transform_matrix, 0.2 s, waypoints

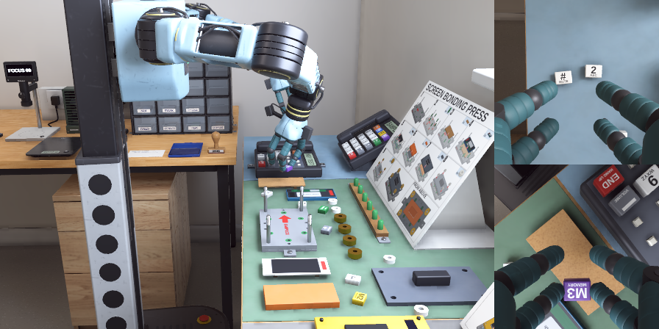R 358 -97 69, -22 22 -95, 71 70 0, 20, tips 19 -18 131, 19 18 131, -19 19 131, -19 -19 131. L 460 298 110, 30 -4 -95, -12 -99 0, 30, tips 19 23 131, 19 -23 131, -19 -24 131, -19 23 131. Base. Camera 110 -1344 501, 12 94 -33, 99 -13 -2
right matrix: -0.669 0.710 -0.220 0.358 0.676 0.705 0.217 -0.097 0.309 -0.004 -0.951 0.069; gripper: 0.020; thumb: 0.019 -0.018 0.131; index: 0.019 0.018 0.131; middle: -0.019 0.019 0.131; ring: -0.019 -0.019 0.131
left matrix: 0.945 -0.125 0.304 0.460 -0.120 -0.992 -0.036 0.298 0.306 -0.003 -0.952 0.110; gripper: 0.030; thumb: 0.019 0.023 0.131; index: 0.019 -0.023 0.131; middle: -0.019 -0.024 0.131; ring: -0.019 0.023 0.131
base: 0.000 0.000 0.000

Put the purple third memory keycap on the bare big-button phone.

right matrix: -0.908 0.296 -0.296 0.391 0.280 0.955 0.095 -0.042 0.311 0.004 -0.950 0.069; index: 0.019 0.017 0.131; middle: -0.019 0.014 0.130; ring: -0.019 -0.014 0.130
left matrix: 0.944 -0.125 0.305 0.459 -0.120 -0.992 -0.037 0.298 0.307 -0.001 -0.952 0.111; gripper: 0.031; index: 0.019 -0.024 0.131; ring: -0.019 0.024 0.131
